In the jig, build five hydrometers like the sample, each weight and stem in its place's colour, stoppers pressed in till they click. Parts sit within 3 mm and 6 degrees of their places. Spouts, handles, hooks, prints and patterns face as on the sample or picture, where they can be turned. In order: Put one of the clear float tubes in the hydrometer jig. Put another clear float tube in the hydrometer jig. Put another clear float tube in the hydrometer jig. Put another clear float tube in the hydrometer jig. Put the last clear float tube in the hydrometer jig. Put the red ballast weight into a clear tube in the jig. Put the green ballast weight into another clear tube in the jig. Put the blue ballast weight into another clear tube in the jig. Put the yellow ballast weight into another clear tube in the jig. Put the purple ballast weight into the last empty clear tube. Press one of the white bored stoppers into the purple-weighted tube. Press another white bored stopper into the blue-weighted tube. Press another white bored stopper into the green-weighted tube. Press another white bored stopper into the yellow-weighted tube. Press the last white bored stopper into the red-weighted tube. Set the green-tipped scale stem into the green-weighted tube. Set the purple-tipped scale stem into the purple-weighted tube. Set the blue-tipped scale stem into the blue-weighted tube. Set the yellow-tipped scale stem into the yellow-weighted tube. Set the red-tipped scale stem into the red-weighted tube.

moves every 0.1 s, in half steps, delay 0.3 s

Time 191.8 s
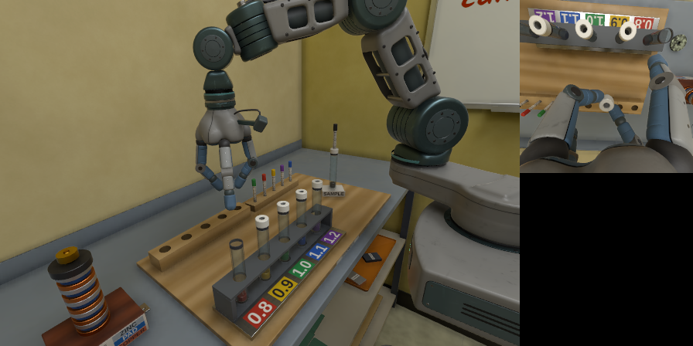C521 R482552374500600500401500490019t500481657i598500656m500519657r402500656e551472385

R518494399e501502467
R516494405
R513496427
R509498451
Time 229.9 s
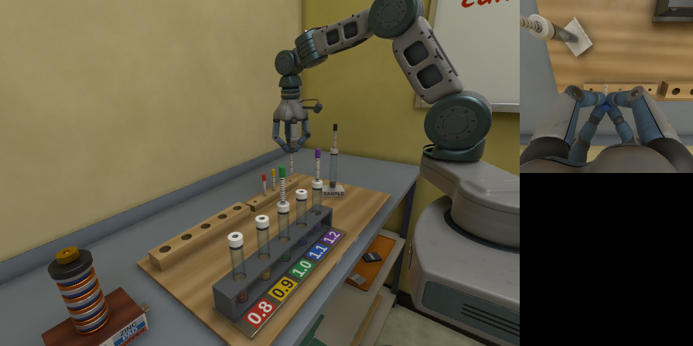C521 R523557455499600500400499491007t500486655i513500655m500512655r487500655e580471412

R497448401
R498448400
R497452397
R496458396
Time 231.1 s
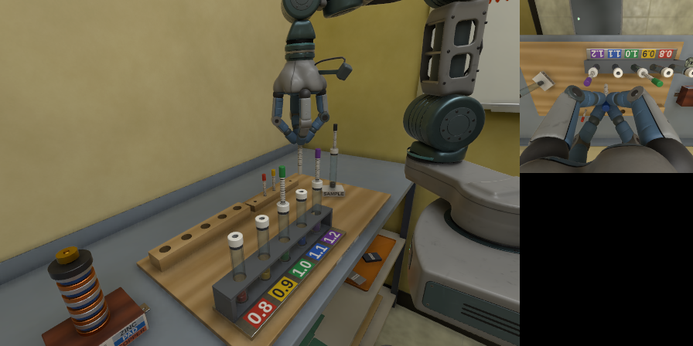C521 R521534389500600500400500491007t500486655i513500655m500512655r487500655e593463393

hold
R500500500
hold
hold
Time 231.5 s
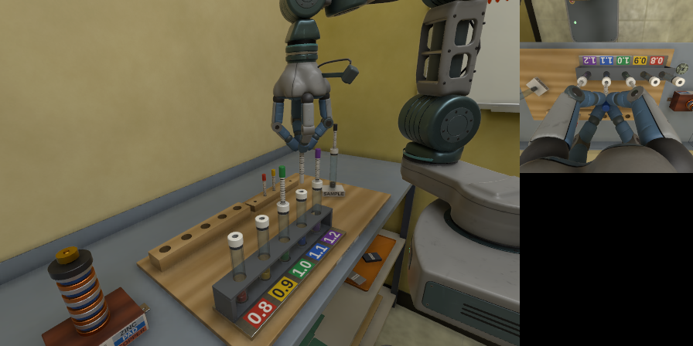C521 R521535384500600500400500491007t500486655i513500655m500512655r487500655e592463392

hold
R500502500
R498506499
R498510499
R498512499
R498512499
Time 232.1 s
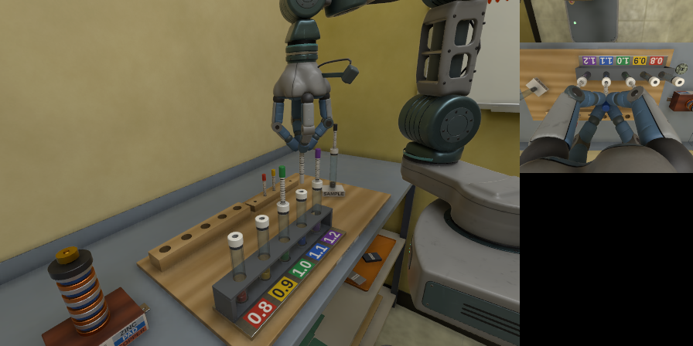C521 R520536384500600500400500492007t500486655i513500655m500512655r487500655e592463392

R500512500
R500512500
R500512500
R500512500
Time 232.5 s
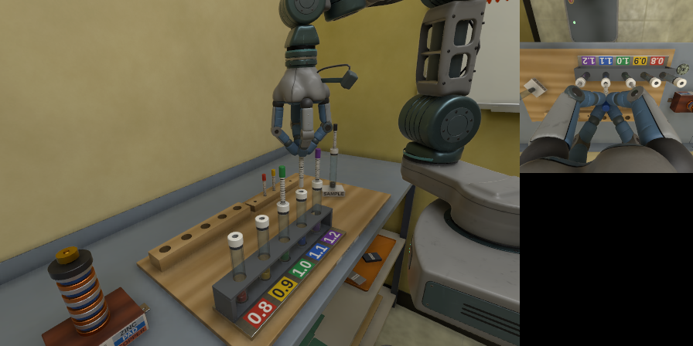C521 R520538384500600500400500491007t500486655i513500655m500512655r487500655e591463392

R500510500
R500510500
R500512500
R500512500
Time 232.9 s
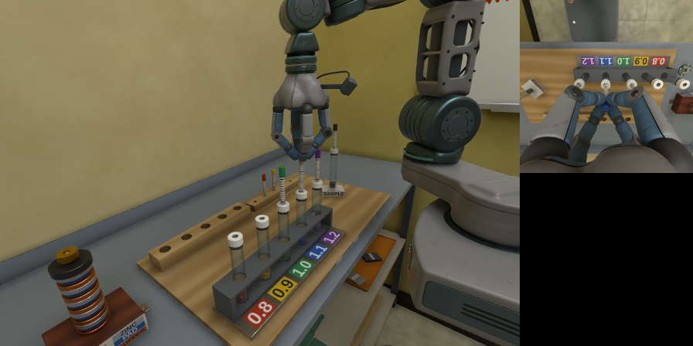C521 R520541384500600500400500491007t500486655i513500655m500512655r487500655e591463392

R500512500t500507497i484500490m500486492r516500490
R500512500
R500514500
R502512501
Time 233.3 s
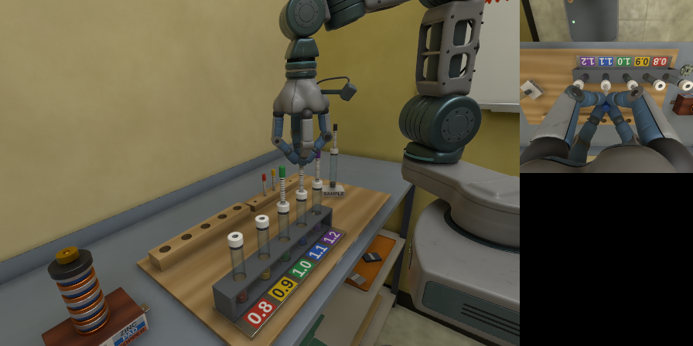C521 R520543384500600500400500491007t500486655i513500655m500512655r487500655e590463392

R500508500
hold
hold
R500502500t500504499i492500496m500493497r508500496
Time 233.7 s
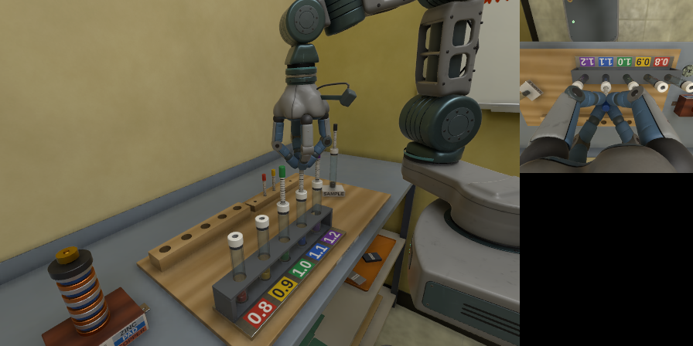C521 R520545384500600500400500491007t500486655i513500655m500512655r487500655e590463392

R500500500t500499500i500500501m500499500r500500501
R500500500t500498500i502500500m500502500r498500500
Rt500497500i503500500m500503500r497500500
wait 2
Rt500498500i503500500m500504500r497500500
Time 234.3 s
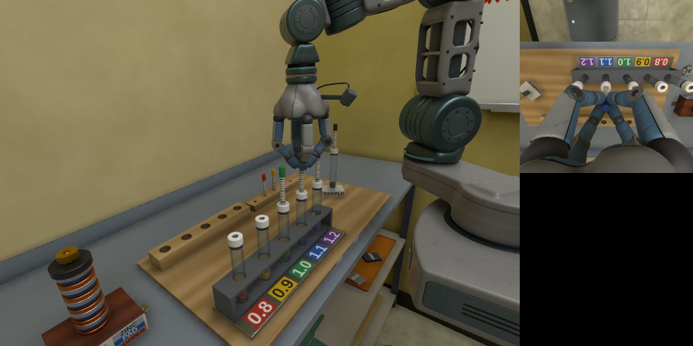C521 R520545384500600500400500491012t500483655i515500655m500514655r485500655e590463392

Rt500497501i504500501m500505501r496500501
Rt500496502i505500502m500506502r495500502
R500498500r496500502
R500492500t500498501i503500501
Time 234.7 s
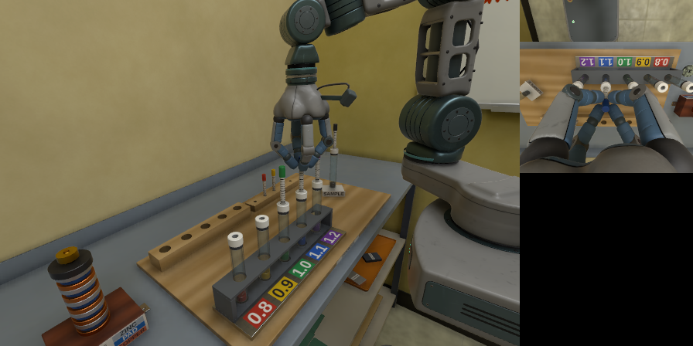C521 R520545384500600500400500491018t500481656i518500656m500518655r482500655e590463392

R500482500m500502501r498500501
R500468500t500499500
R499458504
R494450530
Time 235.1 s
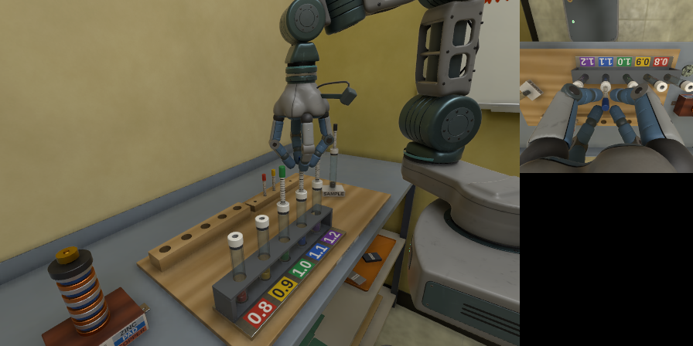C521 R520543384500600500400500491025t500478657i522500657m500522657r478500657e591463392

R490452558501500498500m500499500r501500500
R485474586t500504499i495500498m500494498r506500498
R480500600t500501500i500500501m500499500r501500500
R479516606t500505498i493500497m500493497r507500497e473510523
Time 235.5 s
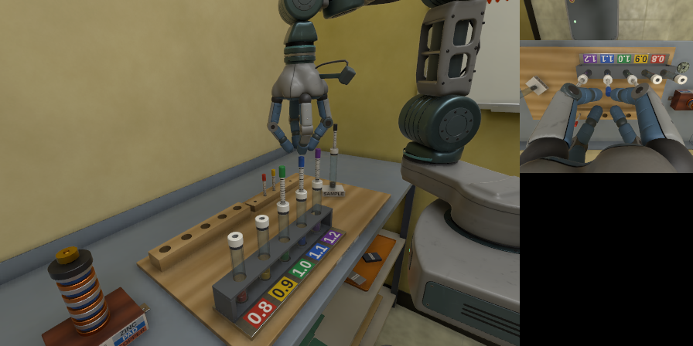C521 R519532392500600500400500491026t500477657i523500657m500522657r478500657e591463393

R480526607t500499501i502500501m500501501r499500501
R483534604t500499501i501500501
R480542600
R480550597
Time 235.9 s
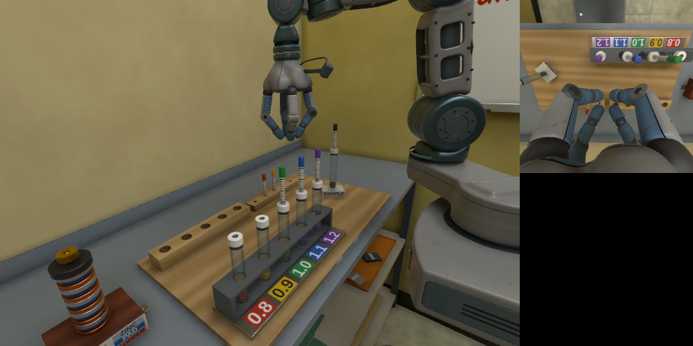C521 R515535412501600499400501491018t500481656i519500656m500518656r482500656e585465397

R484556595
R483562593r499500500
R481564589
R482564587
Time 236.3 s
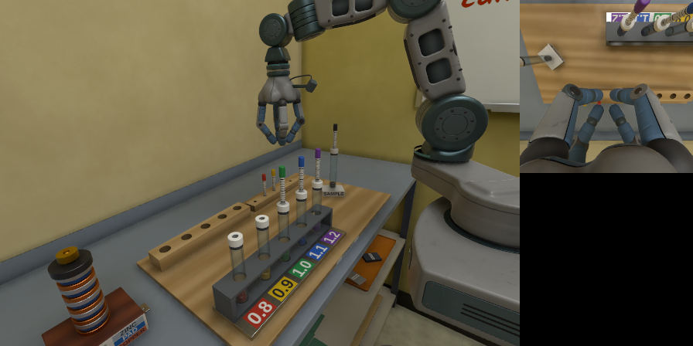C521 R511547435501600499400501491022t500479658i522500658m500520657r480500657e576469405

R484560581
R488548564
R491532542
R494516520
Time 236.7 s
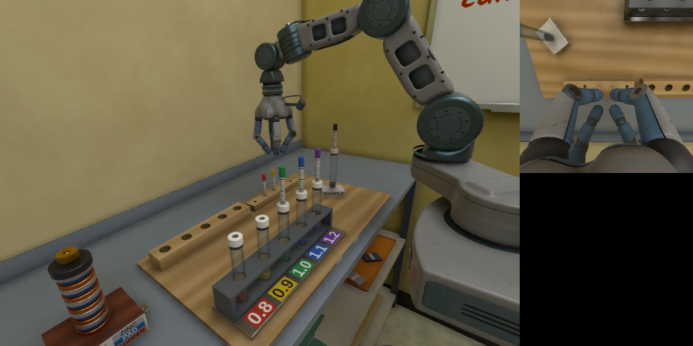C521 R508558452501600499400501491022t500479658i522500658m500520657r479500657e567476415

R498506506
hold
hold
hold
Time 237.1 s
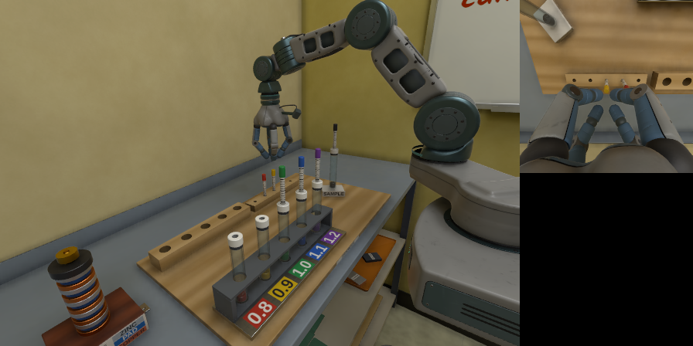C521 R507562457500600500400500492022t500479658i522500658m500520657r479500657e564479418

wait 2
R500516500
R498532499
R498546499
R500550500
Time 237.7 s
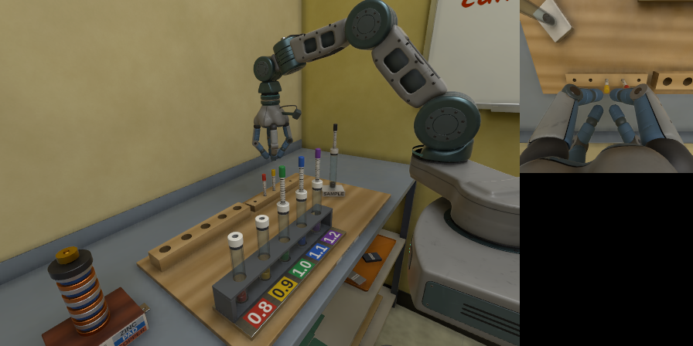C521 R507563457500600500400500492022t500479658i522500658m500520657r479500657e564479418

R500548500
R500542500t500501500i499500500m500499500
R500530500t500504498i493500497m500494497r506500497
R502518501t500503500i497500500m500498500r503500500e501512506
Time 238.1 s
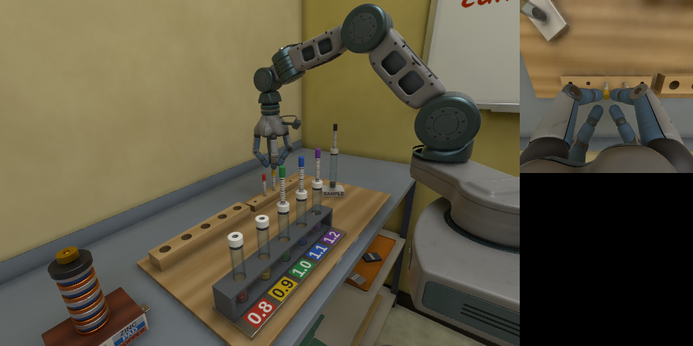C521 R507573457501600500400501492022t500479658i522500658m500520657r479500657e562482420

R502508501t500505498i493500497m500493497r507500497
Rt500508496i488500494m500488494r512500494
R498500499t500499501i501500501m500502501r499500501
Ri504500503r496500503
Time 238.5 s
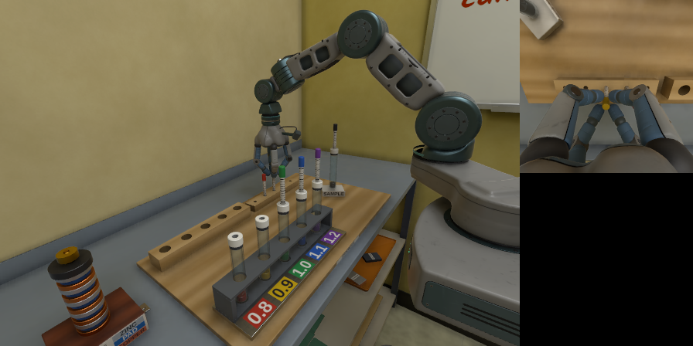C521 R507579457500600500400500492015t500483657i517500657m500517656r483500656e562484421

Rt500498501i501500501m500501501r498500501
Rt500506497i491500496m500491496r508500496
Rt500512494i482500490m500482491r517500491
Rt500503501i500500501m500501502r499500502
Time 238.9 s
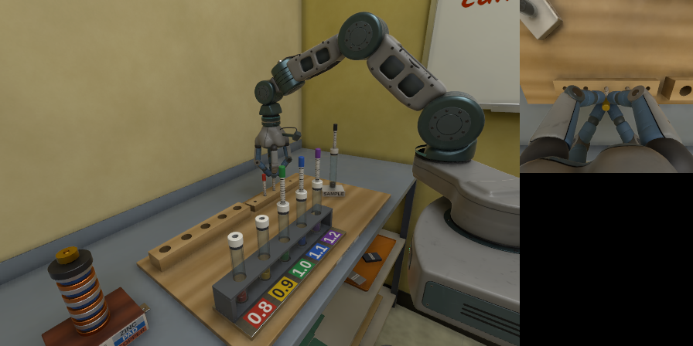C521 R507579457500600500400500492015t500482657i517500657m500517657r483500657e562484421

Rt500501500i497500499m500498499r502500499
Rt500505496i489500494m500490494r510500494
R500498500t500510493i481500489m500482489r518500489
R500488500i483500490
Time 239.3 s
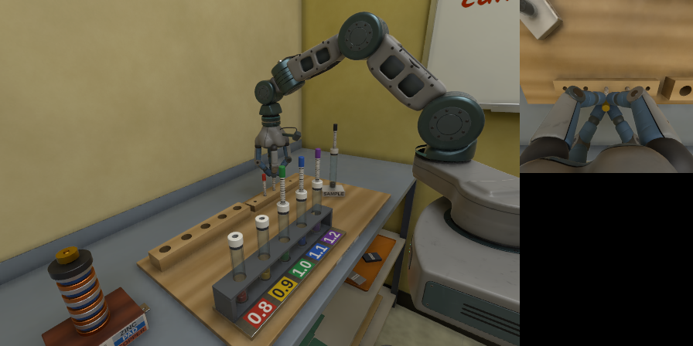C521 R507579457500600500400500492010t500485657i514500657m500514656r485500656e562484421

R500472500m500485491r516500491
R500454500
R499438497
R498420484
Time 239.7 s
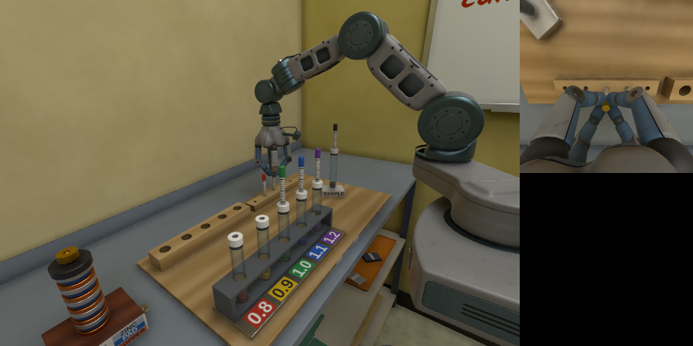C521 R507577457500600500400500492007t500486655i513500656m500512655r487500655e562483420

R496408466
R495416439
R492434415
R491452400
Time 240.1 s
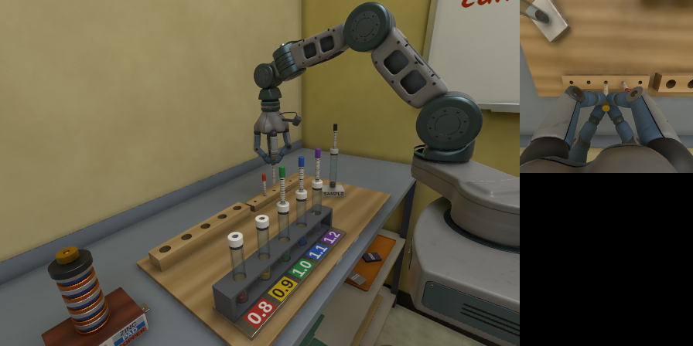C521 R507562455500600500400500492007t500486655i513500656m500512655r487500655e566477416

R491462395
R491466395
R491468392
R491468392
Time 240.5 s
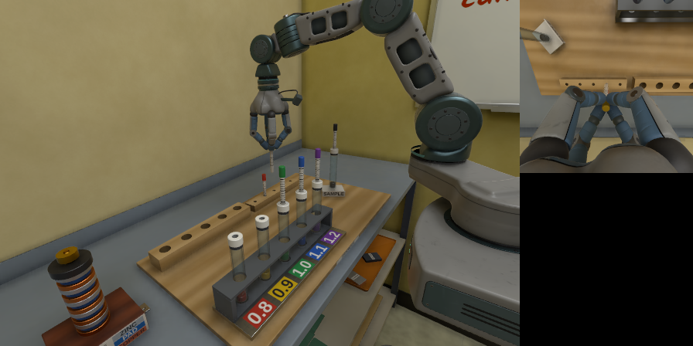C521 R505549437500600501400500492007t500486655i513500656m500512655r487500655e570470405

R491466392
R490466394
R491468392
R491472392
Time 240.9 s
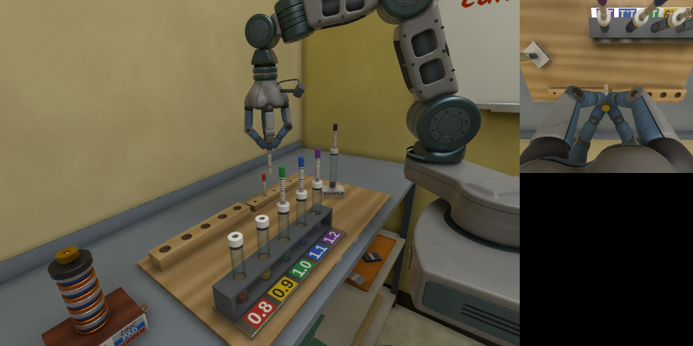C521 R503542414500600501400500492007t500486655i513500656m500512655r487500655e573467397

R491476392
R490484390
R490492390
R490502390e476506474
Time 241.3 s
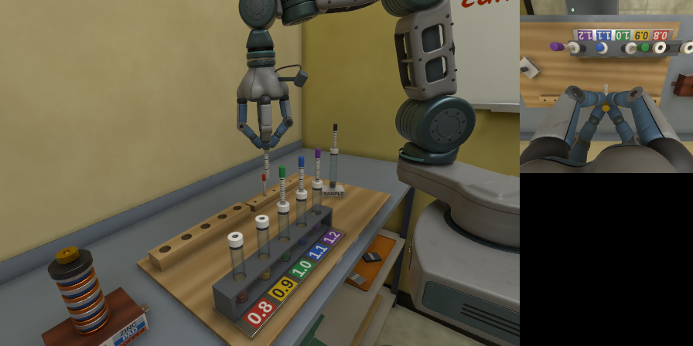C521 R501535391500600501400500492007t500486655i513500656m500512655r487500655e573465390

R490510397e474508475
R493510421
R495508446
R498504474
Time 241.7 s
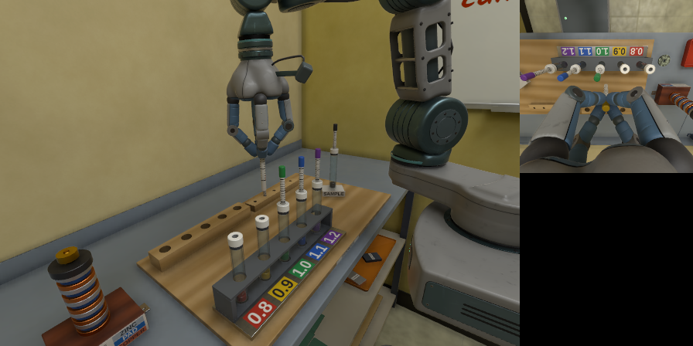C521 R499534364500600501400500492007t500486655i513500656m500512655r487500655e568466384

R500502493
R500500500
Rt500508496i483500490m500484491
hold
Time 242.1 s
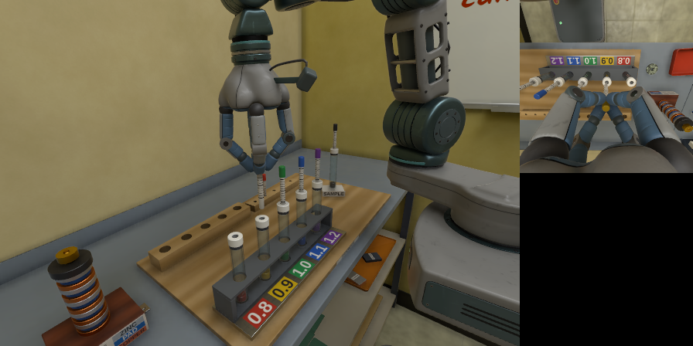C521 R498535357500600500400500492007t500486655i513500656m500512655r487500655e565466382

hold
hold
R500502500
R500506500
R500510500499500502500
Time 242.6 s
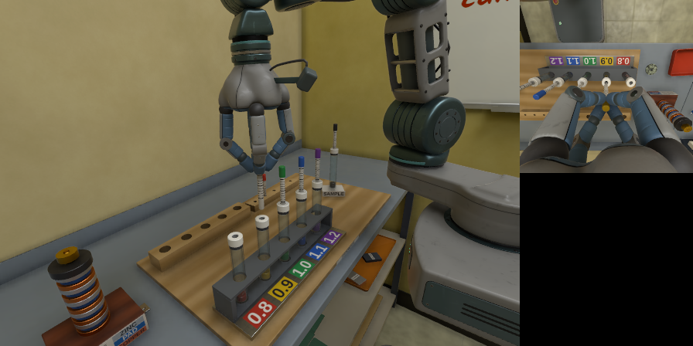C521 R498535357500600500400500492007t500486655i513500656m500512655r487500655e565466382

R500512500
R500512500
R500512500
R500510500
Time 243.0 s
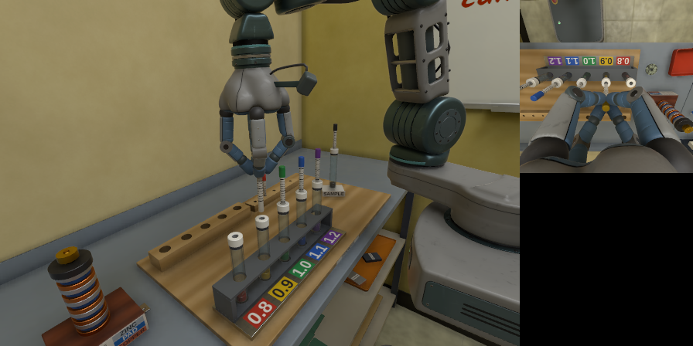C521 R498537357500600500400500492007t500486655i513500656m500512655r487500655e566466382

R502510501
R500512500
R500512500
R500512500
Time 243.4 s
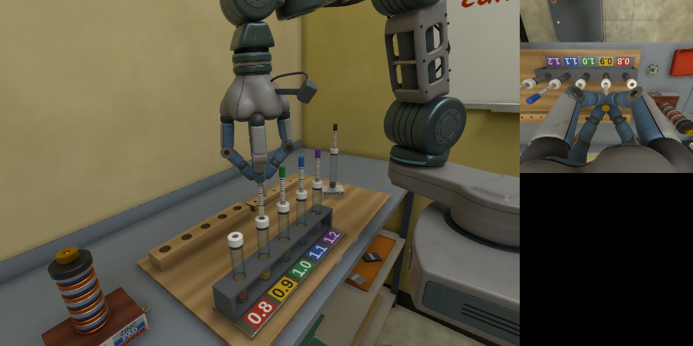C521 R498540357500600500400500492007t500486655i513500656m500512655r487500655e566466382

R500510500
R500512500
R500514500
R500514500
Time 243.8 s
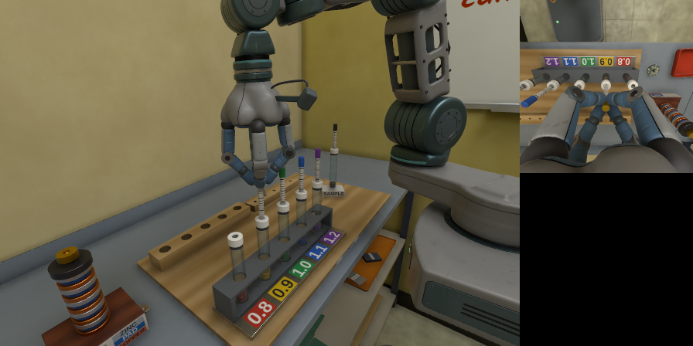C521 R498542357500600500400499492007t500486655i513500656m500512655r487500655e565466382

R500514500
R500512500
R502508501
hold
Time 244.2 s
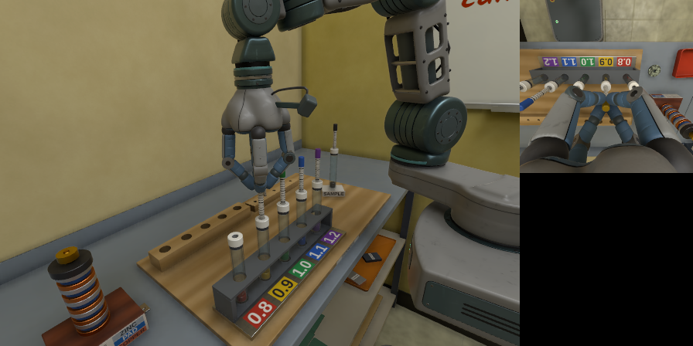C521 R498545357499600500400499492007t500486655i513500655m500512655r487500655e565467382

hold
Ri484500490m500485491r515500491
Rt500504498i492500496m500493496r507500496
R500502500t500499500i501500500m500501500r499500500
Rt500497500i502500500m500502500r498500500
Rt500497500i503500500m500503500r497500500
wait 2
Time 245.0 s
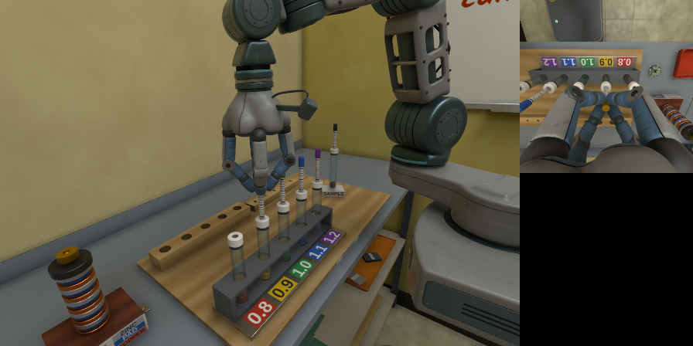C521 R498545357499600500400499492011t500484655i515500656m500514655r485500655e565467382

Rt500498501i504500501m500503501r498500501
Rt500497501i504500501m500505501r496500501
R499498502t500497502i504500502m500505502r496500502
R500490500t500497501i503500501
R500480500m500502501r498500501
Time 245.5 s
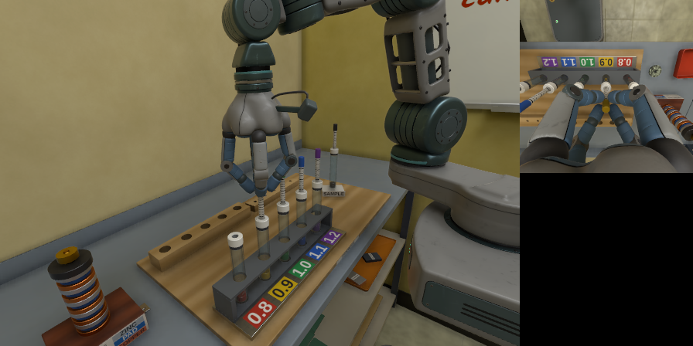C521 R498545357500600500400500492019t500480656i519500656m500519656r481500656e565467382

R500468500501500498500i502500500
R499458504m500501500
R499450531
R501450563i499500500m500499500
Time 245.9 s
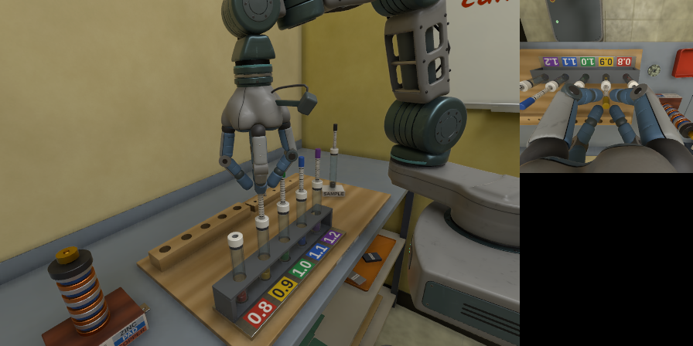C521 R498541357500600500400500492024t500478657i521500657m500521657r479500657e565466382

R502470590t500503499i494500498m500495498r505500498
R502494605t500499500i499500500m500501500r500500501
R500510611t500503499i495500498m500495498r506500498
R500518614t500498501i502500501m500502501r498500501
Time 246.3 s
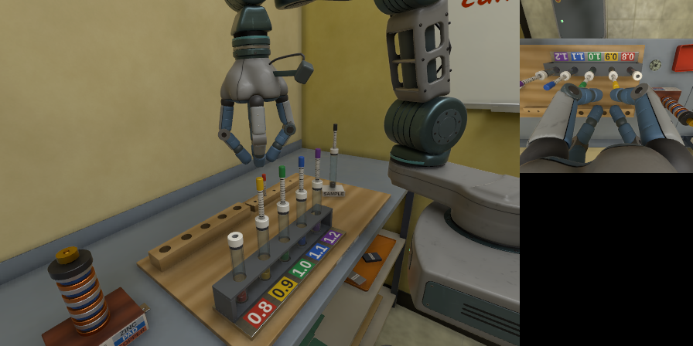C521 R498532372500600500400500492021t500479657i519500657m500519656r480500657e568465386

R501524612t500502499i496500498m500496498r504500498
R501528609t500500501i503500501m500502501r497500501
R500534607m500502501
R500540607
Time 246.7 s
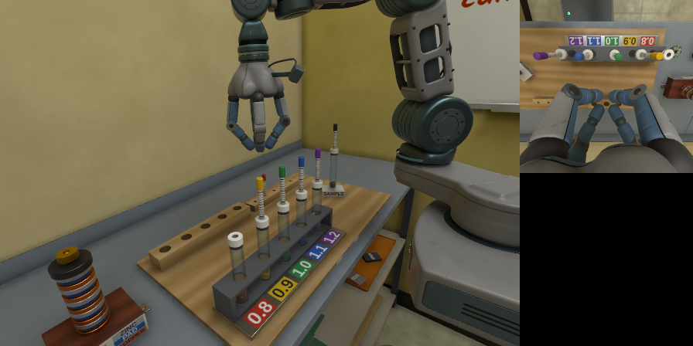C521 R499535393500600500400500491021t500479657i519500656m500519656r481500656e570466392

R500548604e490520537
R500552599
R502556598
R500556597
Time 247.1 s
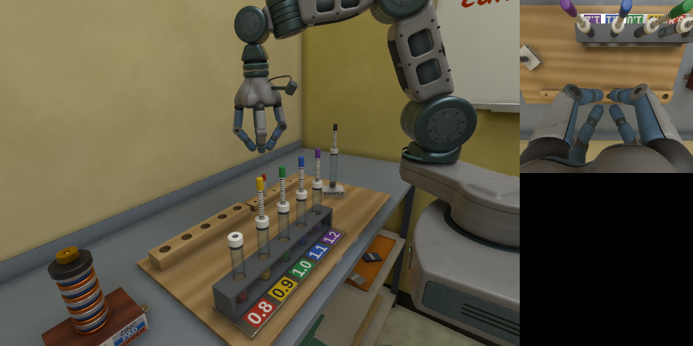C521 R499546418501600500400501491022t500479658i521500657m500520657r479500657e568469399

R500556597
R500552592
R500540572
R500528546
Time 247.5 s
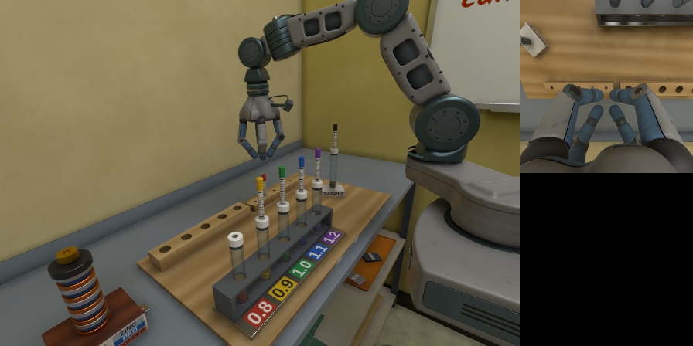C521 R499556437501600499400501491022t500479658i521500657m500520657r479500657e563475409

R500514522
hold
hold
hold
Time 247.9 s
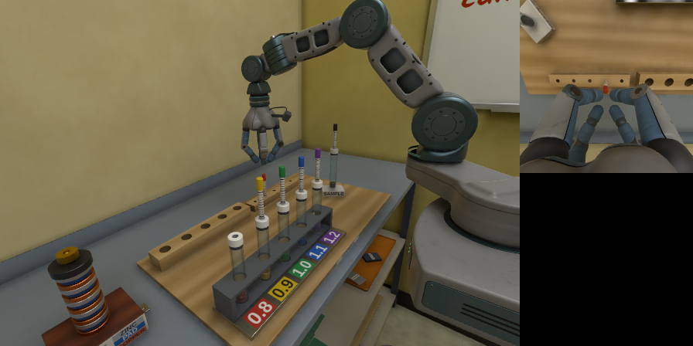C521 R499563448500600500400500491022t500479658i521500657m500520657r479500657e560479414

hold
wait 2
R498514499
R498532499
R500546500
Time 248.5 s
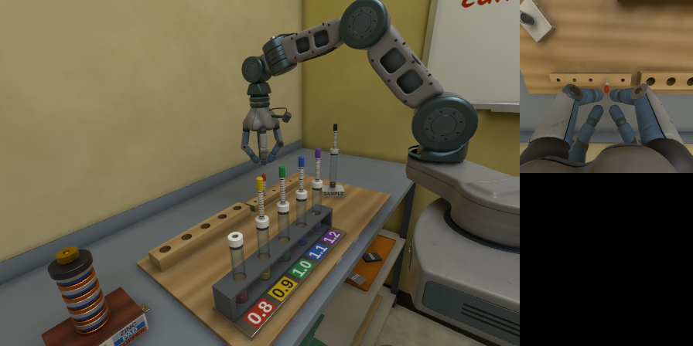C521 R499563448500600500400500492022t500479658i521500657m500520657r479500657e560479414

R500550500
R500548500
R500542500
R500530500t500504498i495500498m500495498r506500498
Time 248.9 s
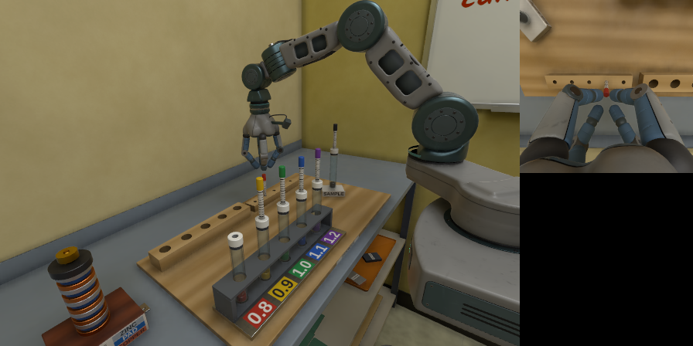C521 R499570448500600500400500492022t500479658i521500657m500520657r479500657e558481415

R500518500t500502500i498500500m500498500r502500500
R500508500t500505498i494500497m500493497r507500497
Rt500508496i488500494m500487494r513500494
Rt500501500i499500500m500499500r501500500
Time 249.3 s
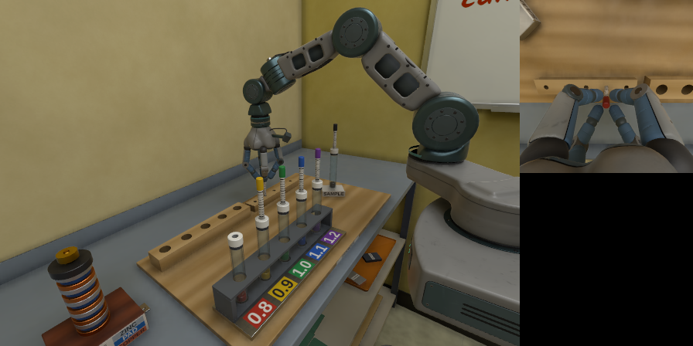C521 R499578448500600500400500492018t500481657i519500656m500519656r481500657e556483416

Rt500502499i496500498m500496498r504500498
Rt500506497i491500495m500491495r509500495
Rt500510495i485500492m500486492r515500492
R500498500t500509495m500486492r515500492
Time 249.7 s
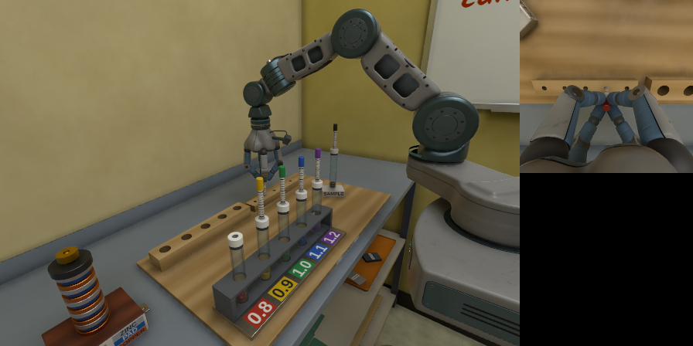C521 R499579448500600500400500492011t500484656i515500655m500514655r486500655e556483416

R500488500
R500474500
R500454500e516490494
R500440493e518486491
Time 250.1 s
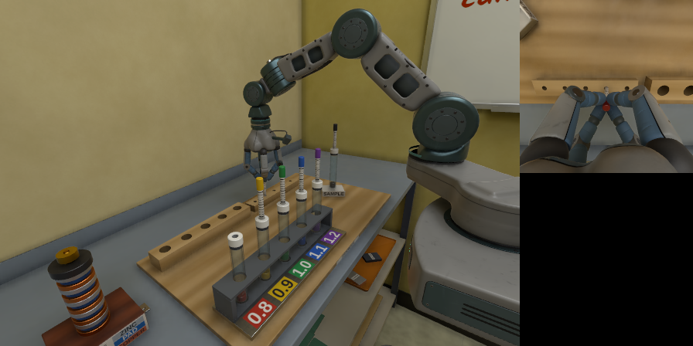C521 R499578448500600500400500492008t500486655i514500654m500513654r487500654e557483416

R496442459
R491450421
R488454400
R489452398
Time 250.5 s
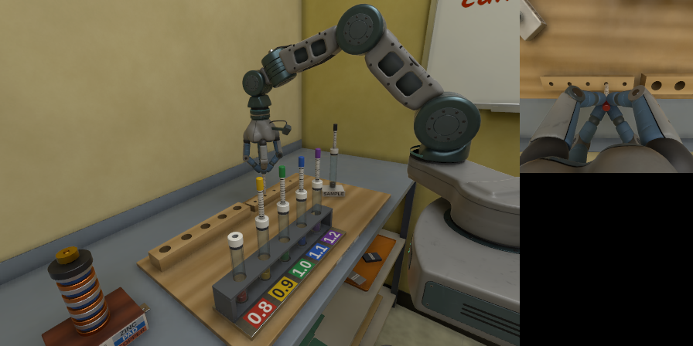C521 R499567445500600500400500492008t500486655i514500654m500513654r487500655e560479413

R491452400
R489454398
R488454400
R488454400
